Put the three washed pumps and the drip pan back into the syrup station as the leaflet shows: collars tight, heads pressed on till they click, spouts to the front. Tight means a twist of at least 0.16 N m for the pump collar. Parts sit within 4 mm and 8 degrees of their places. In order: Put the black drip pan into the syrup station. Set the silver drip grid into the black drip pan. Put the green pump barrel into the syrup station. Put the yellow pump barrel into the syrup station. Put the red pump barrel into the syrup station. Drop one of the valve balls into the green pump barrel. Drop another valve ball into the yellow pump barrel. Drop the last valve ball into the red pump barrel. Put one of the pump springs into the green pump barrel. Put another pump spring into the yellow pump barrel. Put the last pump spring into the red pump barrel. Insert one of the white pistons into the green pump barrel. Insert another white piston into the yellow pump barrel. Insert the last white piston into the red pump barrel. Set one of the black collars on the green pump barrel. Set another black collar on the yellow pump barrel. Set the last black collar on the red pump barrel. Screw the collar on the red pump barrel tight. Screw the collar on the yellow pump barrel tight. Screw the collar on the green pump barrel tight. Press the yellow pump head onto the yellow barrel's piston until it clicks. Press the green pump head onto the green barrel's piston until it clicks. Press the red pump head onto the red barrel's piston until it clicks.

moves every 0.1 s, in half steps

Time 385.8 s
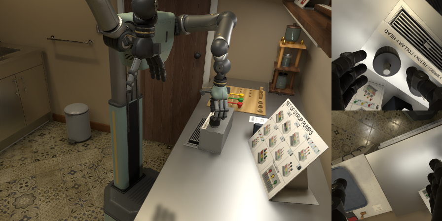C526 R483580455500600501558499581126t500425645i523574647m500574647r477574647e428501507 L564645534500600500478500597063t500541645i523460647m500460647r477461646e576549602

L501508506
L501516506
L501522504
L499526504
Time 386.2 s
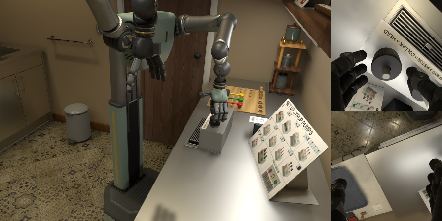C526 R483580455500600501558499581126t500425645i523574647m500574647r477574647e428501507 L564649534500600500478500598063t500541645i523460647m500460647r477461646e577551602

L499524504e497510494
L498518502
L498508502
hold
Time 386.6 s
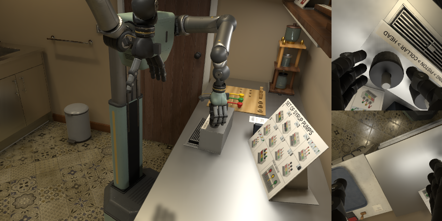C526 R483580455500600501558499581126t500425645i523574647m500574647r477574647e428501507 L564653534500600500478500598063t500541645i523460647m500460647r477461646e576552601

L501500504
hold
L501498504
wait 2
L501496504
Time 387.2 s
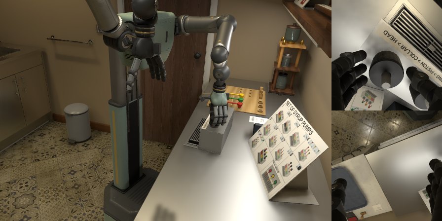C526 R483580455500600501558499581126t500425645i523574647m500574647r477574647e428501507 L564653534500600500478500598063t500541645i523460647m500460647r477461646e576552601

hold
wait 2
Lt500496500i500504500m500504500r500503500
L499498504498502500500t500493500i500507500m500507500r500507500
L499498504498506500500t500490500i500510500m500510500r500510500
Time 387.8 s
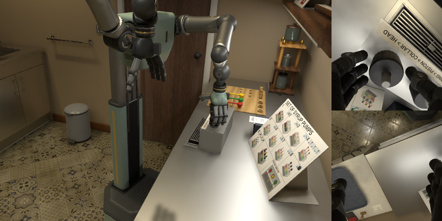C526 R483580455500600501558499581126t500425645i523574647m500574647r477574647e428501507 L564652534500600500478500598058t500538645i523463647m500463647r477464646e577552602

L498498502500512500500t500489500i500511500m500511500r500510500
L498498502500528500500t500497500i500501500m500501500r500501500
L499500504500548500500t500495499i500500499m500503499r500500499
L501500504500572500500t500490497i500501499m500505498r500501499
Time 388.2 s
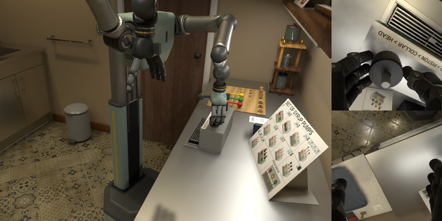C526 R483580455500600501558499581126t500425645i523574647m500574647r477574647e428501507 L564652534500600500500500600049t500533645i523469647m500466647r477470646e576551602

L500498502500594500500t500490497i500503499m500507498r500503499e483472490
L500498502500602500500t500488497i500506499m500510498r500506499
L498496502498604500500m500511499r500505500
L498496502498604500500i500504500r500504500e481470491
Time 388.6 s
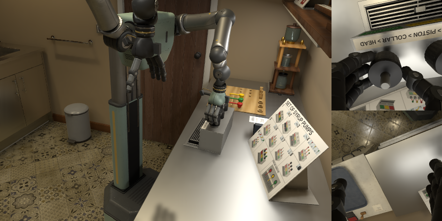C526 R483580455500600501558499581126t500425645i523574647m500574647r477574647e428501507 L564653534500600500567500574047t500531644i523474645m500466647r477474645e573545600

L498498502500604500500t500488498i500503500m500512498r500503500
L497498504500604500500m500513498e485486490
L497498504500606500500r500503500e496498497
L497498504500606500500t500487497e498502498
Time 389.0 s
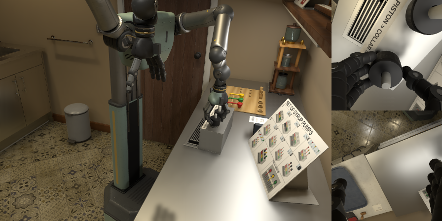C526 R483580454500600501558499581126t500425645i523574647m500574647r477574647e428501507 L564653534500600500600500503046t500531645i523475646m500467647r477475646e570541599

L497498506498604500500e497502496
L497498506498604500500e497502496
L497498506500604500500e497504496
L497498506500604500500e497504496
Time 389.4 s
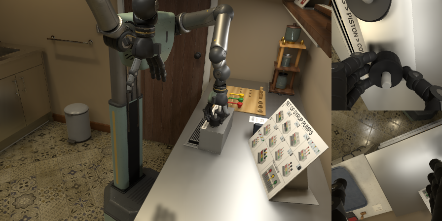C526 R484580454500600501558499581126t500425645i523574647m500574647r477574647e428501507 L564653533500600499573500431046t500531645i523476646m500467647r477476646e570540599

L499498506500604500500e499506496
L499498508500606500500e502508498
L499498508500606500500e500506498
L499498508500606500500e497504496
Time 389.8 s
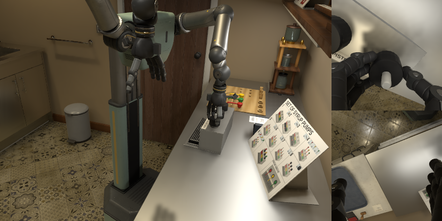C526 R483580454500600501558499581126t500425645i523574647m500574647r477574647e428501507 L564653533500600500501500400046t500531645i523476646m500468647r477476646e570541599

L499498508500604500500e500504498
L501498508500604500500e498500498
L501498508498604500500e496498497
L501498508498606498500e500504498
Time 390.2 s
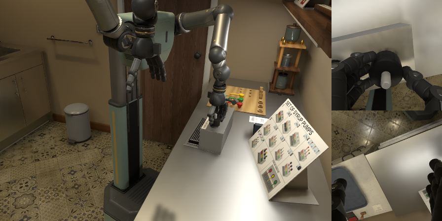C526 R483580454500600501558499581126t500425645i523574647m500574647r477574647e428501507 L564653533500600500430499429046t500531645i523476646m500467647r477476646e570540599

L501498508500604498500e502508498
L503498508500604500500e495502495
L503500506500596500500e487488494
L503498508500560500500
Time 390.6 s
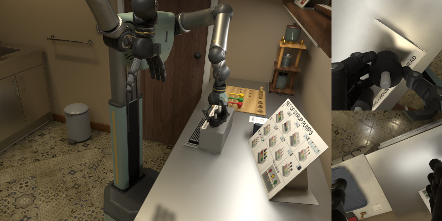C526 R483580455500600501558499581126t500425645i523574647m500574647r477574647e428501507 L563653534500600500400500498046t500531645i523476646m500467647r477476646e569539598

L503498506500520500500
hold
hold
Lt500490498m500509499
L501498506500496500500t500496500i500501500m500503500r500501500
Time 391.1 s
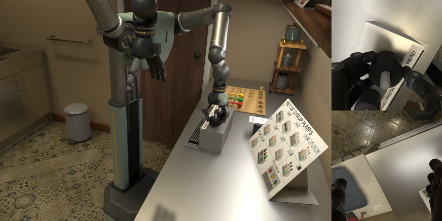C526 R483580455500600501558499581126t500425645i523574647m500574647r477574647e428501507 L563653534500600500400500508046t500531645i523476646m500467647r477476646e568538598

Lt500501500i500499500m500499500r500499500
L501498504500494500500
L501498504500492500500t500501500i500498500m500499500r500499500
L501498504500488500500m500499500r500498500
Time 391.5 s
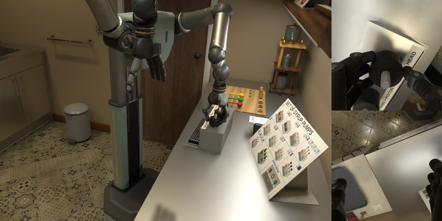C526 R483580455500600501558499581126t500425645i523574647m500574647r477574647e428501507 L564653534500600500400500504050t500533645i523474646m500466647r477475646e569539598

L501498504500472500500t500503500i500496500m500497500r500496500
L501500504500450500500t500507499i500490500m500494499r500491500
L500500502500424500500t500510499i500487500m500493499r500488500
L500498502500406500500
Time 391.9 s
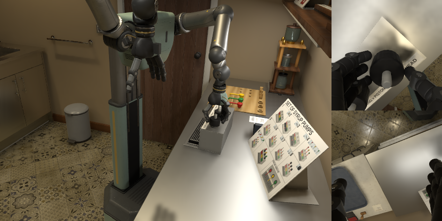C526 R483580455500600501558499581126t500425645i523574647m500574647r477574647e428501507 L564653534500600500405500468060t500539645i523466646m500461647r477467646e571542599

L499498504500398500500t500503500i500495501m500499500
L499498504500394500500m500501500r500497500
L498498502500394500500t500499500
L498498502500396500500m500501500
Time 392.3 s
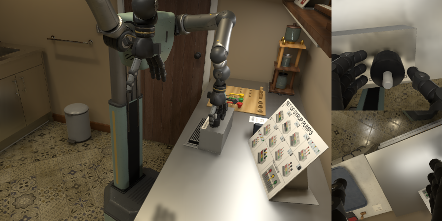C526 R483580455500600501558499581126t500425645i523574647m500574647r477574647e428501507 L564653534500600499455499411065t500542645i523461647m500460647r477461646e575549601

L498498502502396500500t500499500
L500498502502394500500
L498498502500394500500e504524499
L499500504500394500500e500508498
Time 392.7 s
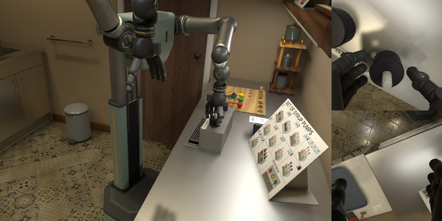C526 R483580455500600501558499581126t500425645i523574647m500574647r477574647e428501507 L564653534500600500532500405064t500542645i523461647m500460647r477461646e577555602

L499500504500396500500
L499498504500396500500e497504496
L499498504500394500500e493496493
L500496502500396500500e495500495
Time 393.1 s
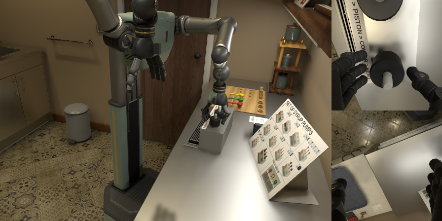C526 R483580455500600501558499581126t500425645i523574647m500574647r477574647e428501507 L564653534500600500590500457064t500541645i523461647m500460647r477461646e577555602

L498498502500396500500e495500495
L501498504500394500500e495500495
L499498504500396500500e495502495
L499498504500394502500e497506496
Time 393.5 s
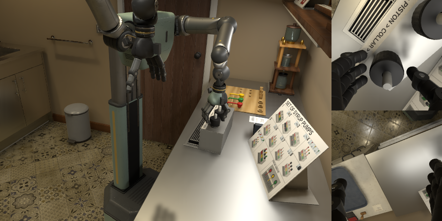C526 R483580455500600501558499581126t500425645i523574647m500574647r477574647e428501507 L564653534500600500594500533064t500541645i523461647m500460647r477461646e577555602

L499498504500394502500e497504496
L501498504500394500500e495500495
L501500504500396500500e495502495
L498498502500396500500e495502495
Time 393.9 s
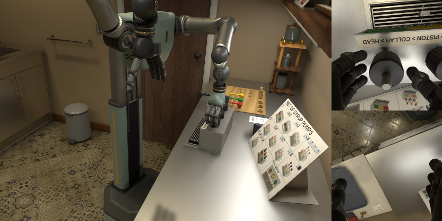C526 R483580455500600501558499581126t500425645i523574647m500574647r477574647e428501507 L564653534500600500543500590064t500541645i523461647m500460647r477461646e577555602

L498498502500396500500e497506496
L499498504500404500500e495500495
L501498504500438500500
hold
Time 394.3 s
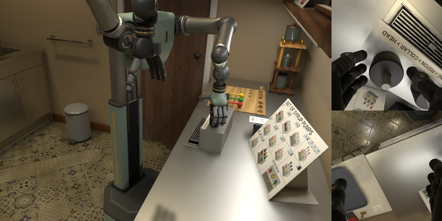C526 R483580455500600501558499581126t500425645i523574647m500574647r477574647e428501507 L564653534500600500479500598064t500541645i523461647m500460647r477461646e577555602

hold
L499500504500500500500
hold
Lt500498500i500502499m500502500r500502500
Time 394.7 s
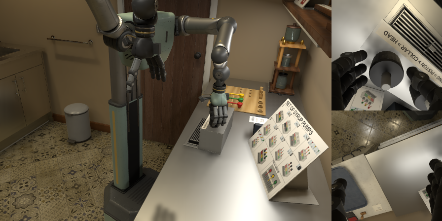C526 R483580455500600501558499581126t500425645i523574647m500574647r477574647e428501507 L564653534500600500477500597064t500541645i523461647m500460647r477461646e577555602

Lt500495500i500505499m500505500r500505500
L501498504500502500500t500491500i500508500m500508500r500508500
L501498504500506500500t500489500i500510500m500511500r500511500
L498498502498512500500t500499500i500501500m500501500r500501500
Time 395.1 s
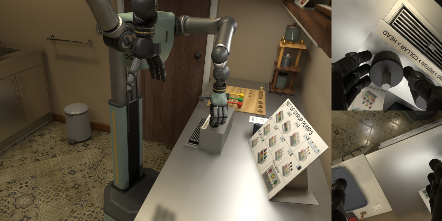C526 R483580455500600501558499581126t500425645i523574647m500574647r477574647e428501507 L564653534500600500481500598049t500534645i523470646m500467647r477470646e577555602

L498498502498528500500t500496500i500501500m500502500r500501500
L499498504500548500500t500492498i500502499m500504499r500502499e491484493
L499498504500572500500t500487497i500505499m500507499r500505499
L500498502500594500500i500505499
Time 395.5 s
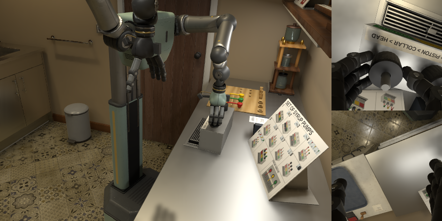C526 R483580455500600501558499581126t500425645i523574647m500574647r477574647e428501507 L564653534500600500524500597047t500532644i523472646m500467647r477472645e576552601

L500498502500602500500t500488498i500506500m500510499r500505500e483470490
L498498502498606500500m500511498r500504500
L498498502498606500500t500488498i500504500r500504500
L498498502500606500500m500512498e478474487
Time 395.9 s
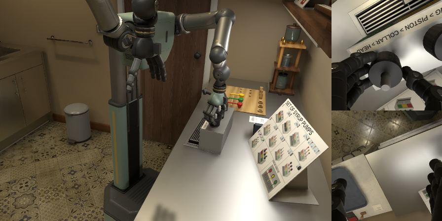C526 R484580455500600501558499581126t500425645i523574647m500574647r477574647e428501507 L564653534500600500586500552046t500531645i523476646m500467647r477475646e573545600

L496498503500606500500t500487497
L496498503500606500500e485484492
L496498503500606500500e493498495
L497498504500604500500e497504496
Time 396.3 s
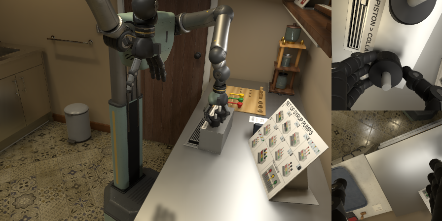C526 R483580455500600501558499581126t500425645i523574647m500574647r477574647e428501507 L564653534500600500597500475046t500531645i523476646m500467647r477475646e570541599

L497498504498604500500e497502496
L497498504498606500500e500504498
L497498504500606500500e499508496
L497498506500606500500
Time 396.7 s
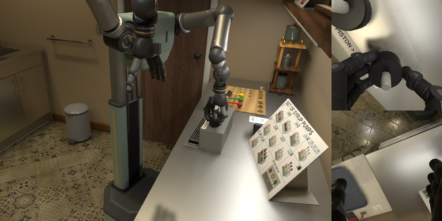C526 R483580455500600501558499581126t500425645i523574647m500574647r477574647e428501507 L564653533500600500550500413046t500531645i523476646m500467647r477475646e570541599

L497498506500604500500e497502496
L497500506500606500500e502510498
L497500506500604500500e500506498
L497498508500604500500e497502496
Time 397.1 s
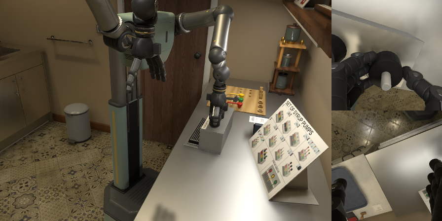C526 R483580455500600501558499581126t500425645i523574647m500574647r477574647e428501507 L564653533500600499473500404046t500531645i523476646m500467647r477475646e570541599

L499498508500604500500e500504498
L499500508500606500500e502510498
L499498508500604500500e500506498
L499498508500604500500e497504496
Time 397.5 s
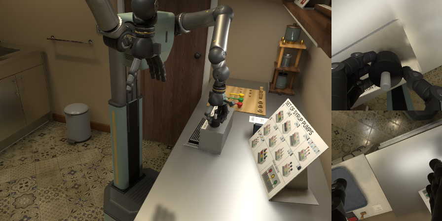C526 R483580454500600501558499581126t500425645i523574647m500574647r477574647e428501507 L564654533500600500413500451046t500531645i523476646m500467647r477475646e570541599

L501500506500606500500
L501500506500598500500
L501498508500562500500
hold
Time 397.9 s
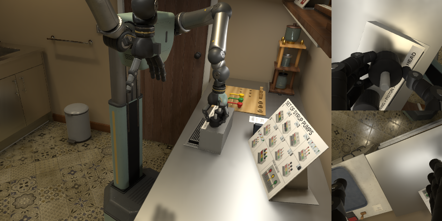C526 R483580455500600501558499581126t500425645i523574647m500574647r477574647e428501507 L563654534500600500400500507046t500531645i523476646m500467647r477475646e568538598

hold
hold
Lt500490498m500509498
L503498506500496500500t500497500i500501500m500503500r500501500
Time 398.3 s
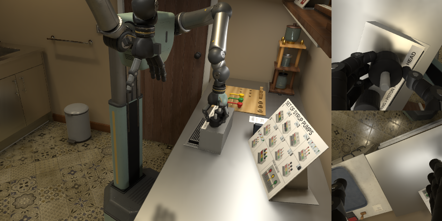C526 R483580455500600501558499581126t500425645i523574647m500574647r477574647e428501507 L563654533500600500400500507047t500531645i523476646m500467647r477475646e568538598

L503498506500494500500t500501500i500499500m500499500r500499500
L501498506500494500500
L501500506500492500500i500498500m500499500r500499500
L501500506500486500500t500501500m500499500r500498500
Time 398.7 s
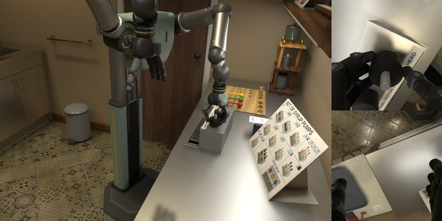C526 R483580455500600501558499581126t500425645i523574647m500574647r477574647e428501507 L564654534500600500400500502050t500533645i523474646m500465647r477474646e568538598

L501498504500470500500t500503500i500496500m500497500r500496500
L501498504500450500500t500507500i500490500m500494500r500491500
L500498502500426500500t500510499i500486500m500493499r500488500
L500498502500406500500t500507500i500490501
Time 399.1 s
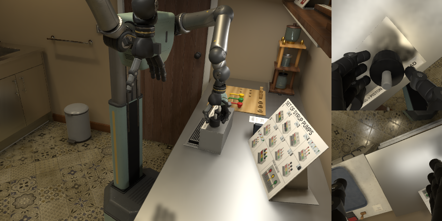C526 R483580455500600501558499581126t500425645i523574647m500574647r477574647e428501507 L564654534500600500409500459063t500540645i523464646m500460647r477465646e571541599

L498500502500398500500t500503500m500499500
L498498502500396500500i500498500m500501500
L498498502500396500500m500502500
L501498504500394500500
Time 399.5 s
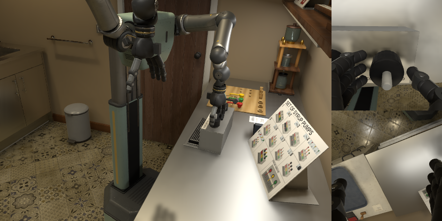C526 R483580455500600501558499581126t500425645i523574647m500574647r477574647e428501507 L564654534500600499466499406064t500542645i523461646m500460647r477461646e575548601

L499500504502394500500
L498498502502396500500
L500498502500398500500
L501498504500398500500e502512500
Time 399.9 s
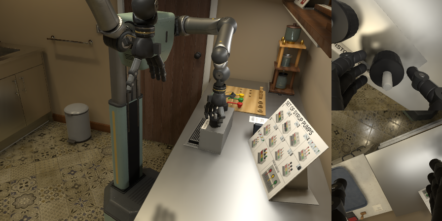C526 R483580455500600501558499581126t500425645i523574647m500574647r477574647e428501507 L564654534500600500542500409064t500542645i523460646m500460646r477461646e577555602

L499500504500394500500e497504496
L498498502500394500500e493496493
L498498502500396500500e495502495
L498496502500396500500e495500495
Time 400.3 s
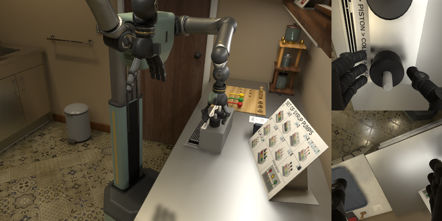C526 R483580455500600501558499581126t500425645i523574647m500574647r477574647e428501507 L564654534500600499594500466064t500542645i523460646m500460646r477461646e577555602

L499498504500396500500
L501498504500396500500e497506496
L501500504500396500500e495500495
L499498504500394500500e495498495
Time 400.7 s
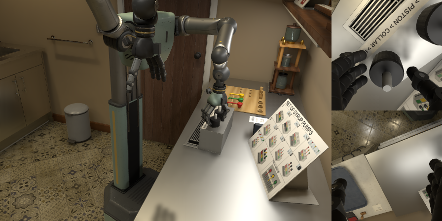C526 R483580455500600501558499581126t500425645i523574647m500574647r477574647e428501507 L564654534500600500590500543064t500542645i523460646m500460646r477461646e577556602

L499498504500394502500e495500495
L499498504500396502500e495502495
L500498502500394500500e495502495
L500498502500396500500e497504496
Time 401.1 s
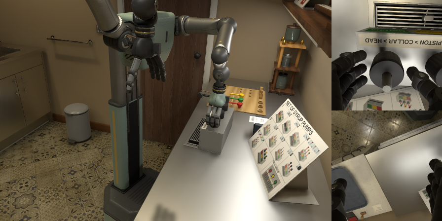C526 R483580455500600501558499581126t500425645i523574647m500574647r477574647e428501507 L564654534500600500533500595064t500542645i523460646m500460646r477461646e577555602

L499498504500396500500e497504496
L499498504500402500500e495502495
L499498504500440500500
hold
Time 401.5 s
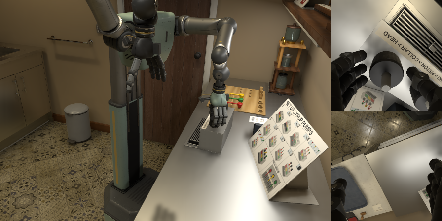C526 R483580455500600501558499581126t500425645i523574647m500574647r477574647e428501507 L564654534500600500477500597064t500542645i523460646m500460646r477461646e577556602

L501498504500498500500
hold
Lt500498500i500502500m500502500r500502501
Lt500495500i500505500m500505500r500505501
L498500502500502500500t500491500i500509500m500508500r500509500
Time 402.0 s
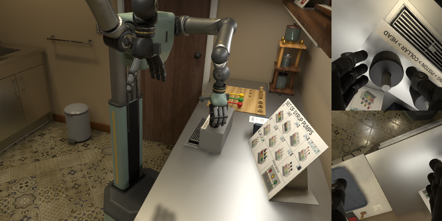C526 R483580455500600501558499581126t500425645i523574647m500574647r477574647e428501507 L564654534500600500477500597059t500539645i523463646m500463646r477464647e577556602

L498498502500506500500t500489500i500511500m500511500r500511500
L499498504498512500500t500499500i500501500m500501500r500501500
L501498504498528500500t500495499i500502500m500502500r500502500
L501498504500546500500t500491498i500502499m500505499r500503499
